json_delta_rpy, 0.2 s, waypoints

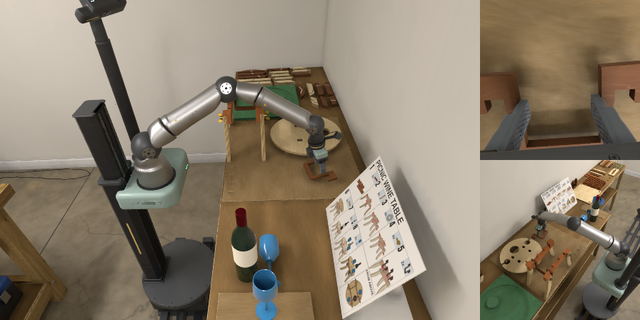R 734 73 45, 18 4 -98, 19 -98 -1, 64. Base. Camera 501 -976 929, -8 78 -62, 100 4 -8

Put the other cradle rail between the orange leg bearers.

{"arm": {"position": {"x": -20.4, "y": 9.2, "z": 30.0}, "rotation": {"roll": 4.4, "pitch": -11.9, "yaw": 11.6}, "grip": 0.66}, "base": {"forward": -0.1, "left": -0.1, "turn_left": 0.0}}
